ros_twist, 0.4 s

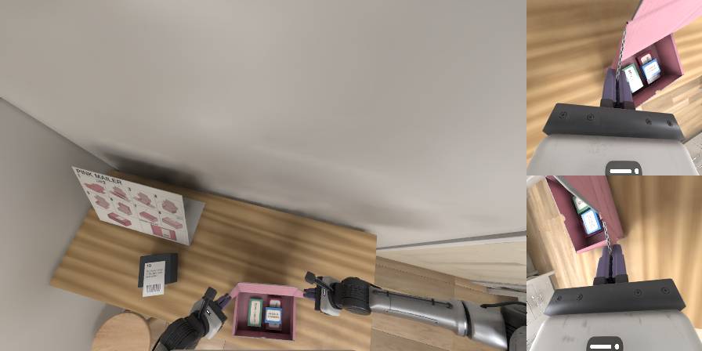R 112 -153 166, -8 57 -82, 94 -24 -26, 2. L 94 123 169, 40 -52 -75, -66 -74 17, 2. Base. Head 0 69. Camera 216 0 978, 36 0 -93, 0 -100 0

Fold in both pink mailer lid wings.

right_twist: {linear: {x: -0.077, y: 0.021, z: 0.005}, angular: {x: -0.17, y: -0.42, z: -0.89}}
right_gripper: {position: 0.000}
left_twist: {linear: {x: -0.057, y: -0.018, z: -0.013}, angular: {x: 0.05, y: -0.43, z: 0.44}}
left_gripper: {position: 0.000}
cmd_vel: {linear: {x: 0.000, y: 0.000}, angular: {z: 0.000}}
head: {pan: 0.00, tilt: 0.00}
